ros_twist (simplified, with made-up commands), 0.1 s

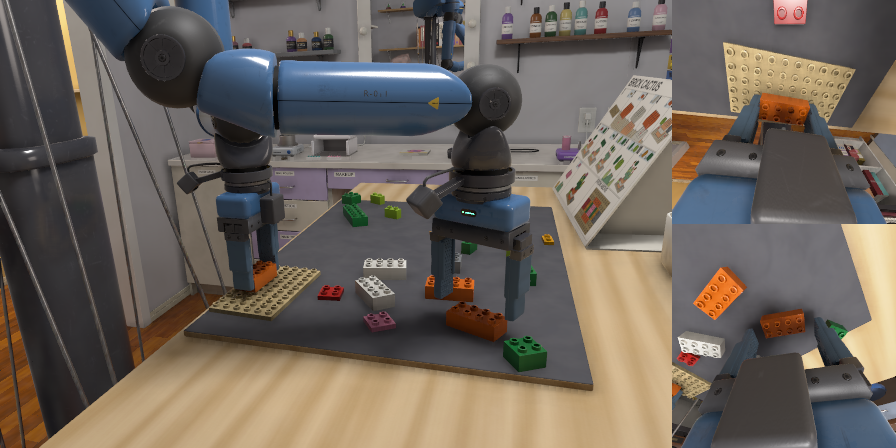R 545 -43 52, 0 0 -100, 90 -44 0, 82. L 233 0 40, 0 0 -100, -6 -100 0, 62. Base. Camera 576 -623 321, -32 90 -29, 95 32 -5

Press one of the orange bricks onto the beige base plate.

right_twist: {linear: {x: 0.000, y: 0.000, z: 0.000}, angular: {x: 0.00, y: 0.00, z: 0.00}}
right_gripper: {position: 0.082}
left_twist: {linear: {x: -0.006, y: 0.000, z: -0.014}, angular: {x: 0.00, y: 0.00, z: 0.00}}
left_gripper: {position: 0.053}
cmd_vel: {linear: {x: 0.000, y: 0.000}, angular: {z: 0.00}}
